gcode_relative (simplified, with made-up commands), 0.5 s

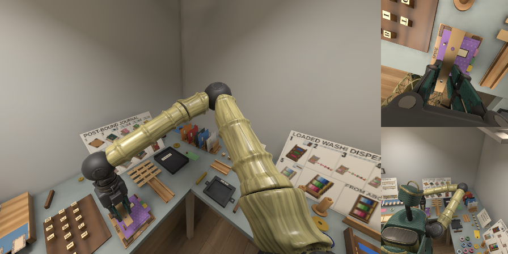R 493 60 106, -8 -2 -100, 35 -94 -1, 23. Base. Head -29 30. Camera 129 -45 635, 76 -42 -50, -49 -87 0

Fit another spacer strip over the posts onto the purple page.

G91 G1 X-4.8 Y15.3 Z-31.9 A0.0 B0.0 C0.0 S19.5
